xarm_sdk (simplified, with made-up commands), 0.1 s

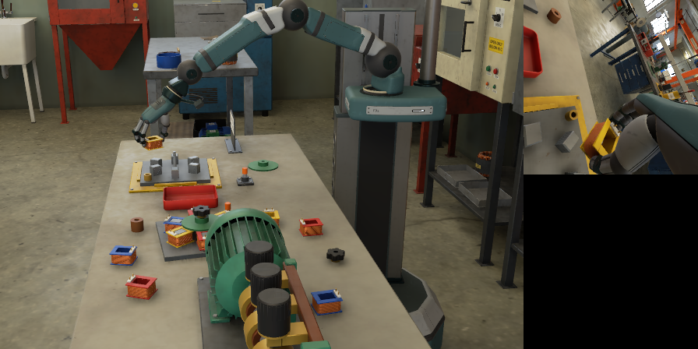R 275 -718 128, -24 -19 -95, 62 -78 0, 47, tips 16 14 124, 21 76 126, 4 76 125. Base. Camera 2146 -325 681, -94 -3 -33, -3 100 -1
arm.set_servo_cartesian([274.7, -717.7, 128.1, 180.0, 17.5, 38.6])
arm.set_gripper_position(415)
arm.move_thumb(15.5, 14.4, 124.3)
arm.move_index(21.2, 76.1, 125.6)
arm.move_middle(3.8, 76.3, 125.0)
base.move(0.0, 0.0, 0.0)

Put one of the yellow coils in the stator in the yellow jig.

arm.set_servo_cartesian([283.7, -710.7, 91.9, 179.9, 17.5, 39.4])
arm.set_gripper_position(286)
arm.move_thumb(16.0, 31.8, 121.4)
arm.move_index(20.7, 66.3, 123.3)
arm.move_middle(3.9, 69.7, 123.3)
